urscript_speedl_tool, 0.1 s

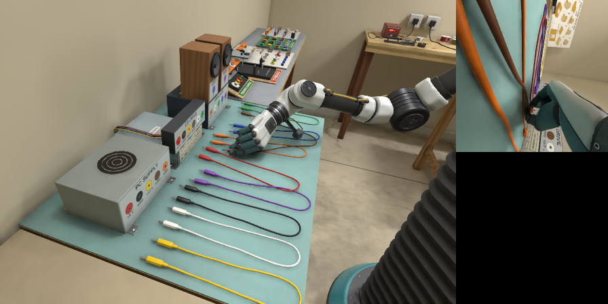R 45 453 638, -83 55 2, -7 -7 -99, 1, tips 13 35 124, 16 57 126, 7 45 63, -10 43 57, -22 42 52. Base. Camera 464, 4 59 81, 100 -6 0

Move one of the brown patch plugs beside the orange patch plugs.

speedl(in_tool([0.000, 0.000, 0.000, 0.00, 0.00, 0.00]), a=5)
rq_move(240)
set_thumb([0.004, -0.024, 0.002])
set_index([0.001, 0.026, 0.000])
set_middle([0.000, 0.000, 0.000])
set_ring([0.000, 0.000, 0.000])
set_little([0.000, 0.000, 0.000])
set_base([0.000, 0.000, 0.00])
